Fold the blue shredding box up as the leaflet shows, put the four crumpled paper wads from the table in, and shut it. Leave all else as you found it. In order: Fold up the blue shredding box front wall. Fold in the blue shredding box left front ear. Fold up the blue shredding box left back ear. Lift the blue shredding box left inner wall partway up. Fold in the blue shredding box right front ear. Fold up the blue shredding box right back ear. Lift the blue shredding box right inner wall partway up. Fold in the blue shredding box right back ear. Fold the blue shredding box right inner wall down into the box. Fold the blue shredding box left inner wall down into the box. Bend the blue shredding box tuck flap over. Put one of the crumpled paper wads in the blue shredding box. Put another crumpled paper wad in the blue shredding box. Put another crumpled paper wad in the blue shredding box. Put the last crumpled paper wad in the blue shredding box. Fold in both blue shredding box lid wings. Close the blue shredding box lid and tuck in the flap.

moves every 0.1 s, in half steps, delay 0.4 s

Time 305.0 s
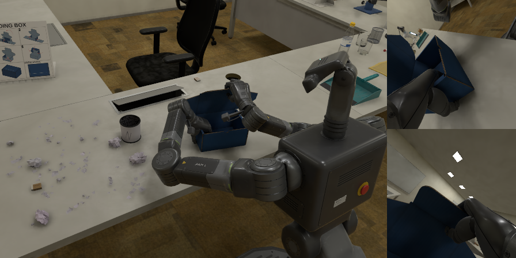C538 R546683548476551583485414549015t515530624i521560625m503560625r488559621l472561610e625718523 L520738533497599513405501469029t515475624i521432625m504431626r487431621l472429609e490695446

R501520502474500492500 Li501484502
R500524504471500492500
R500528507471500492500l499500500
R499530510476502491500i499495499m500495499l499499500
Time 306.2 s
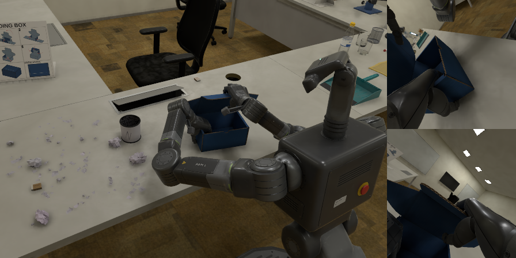C538 R546693546482576563479435573045t515516625i520577625m504577625r488578622l473581609e620719519 L520738533497599514405501469029t515475624i521431626m504431626r487431621l472429609e490695446

R500480504526500508500
R500472507526500508500
R504456495
R510444478505500501500e477476509
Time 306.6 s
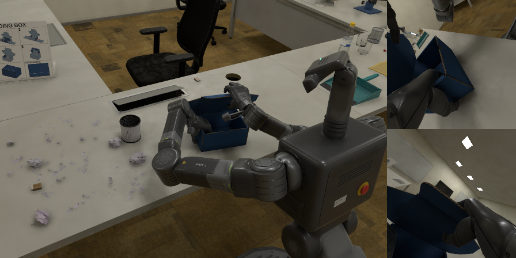C538 R546690545479564574482423562046t515516625i521578626m504578626r488578622l473581609e623719521 L520738533497599514405501469029t515475624i521431626m504431626r487431621l472429609e490695446

R511436468e466470506
R510440470e464472503
R507462481 Li501486502
R506486494
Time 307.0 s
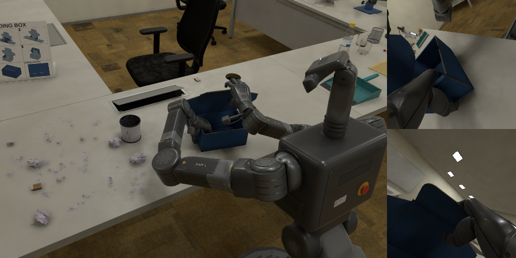C538 R546683546477551583486414549047t515516625i521578625m504578625r488578622l473581609e625718523 L520738533497599513405501469029t515475624i521431625m504431626r487431621l472429609e490695446

hold
hold
hold
hold
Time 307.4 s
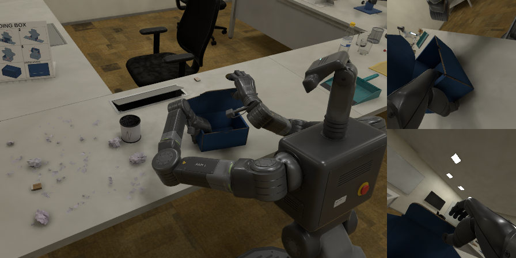C538 R548672540476550583486413548047t515516625i521578625m504578625r488578622l473581609e619713524 L520738533497599513405501469029t515475624i521431625m504431626r487431621l472429609e490695446

R502504496496500500500t500505499i500495500m500495500r500495500l500494500 Li501486502
R504508495492500498500
R502508496492500498500t500505500i500495500r500495500l500494500 Li500487502
R503508501492500498500t500503500i500495500m500495500r500495500l500494500
R503508501492500498500t500503500i500495500r500495500l500495500
R503508501495500499500t500504500i500495500m500496500r500495500l500495500
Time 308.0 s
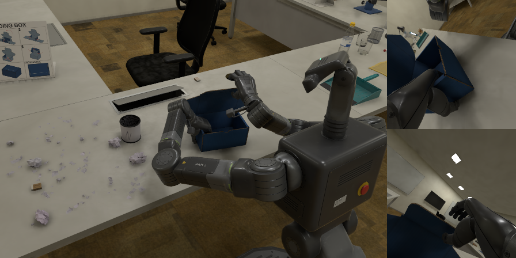C538 R548672540477551583486414549045t515517625i521577625m504577625r488577622l473579609e618713523 L520738533497599513405501469029t515475624i521431625m504431626r487431621l472429609e490695446

R503506501497500499500t500504500i500495500m500495500r500495500l500495500
R503504501t500504500i500495500r500495500l500495500
Rt500504500i500495500m500495500r500495500l500495500
Rt500504500i500495500m500495500r500495500l500496500
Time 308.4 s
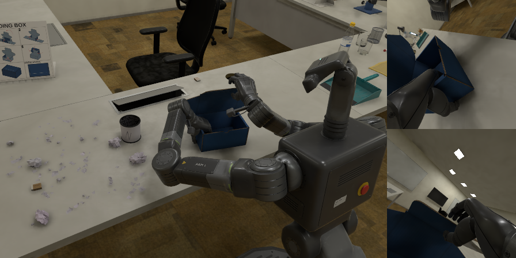C538 R548674539477556579484417554033t515522624i521570625m504570625r488570622l473571609e617714522 L520738533497599513405501469029t515475624i521431625m504431626r487431621l472429609e490695446

Rt500504500i500495500m500495500r500495500l500496500 Li501487502
Rt500504500i500495500m500495500r500495500l500496500
Rt500504500i500495500m500495500r500495500l500496500
Rt500504500i500495500m500495500r500495500l500495500
